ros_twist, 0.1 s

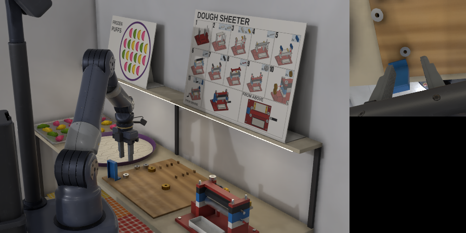R 354 399 907, 1 -1 -100, 38 -92 1, 44. Base. Camera -227 -1352 1669, 40 87 -31, 91 -42 0

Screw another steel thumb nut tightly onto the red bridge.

twist: {linear: {x: -0.004, y: 0.003, z: -0.012}, angular: {x: 0.00, y: 0.00, z: 0.08}}
gripper: {position: 0.045}
cmd_vel: {linear: {x: 0.000, y: 0.000}, angular: {z: 0.00}}
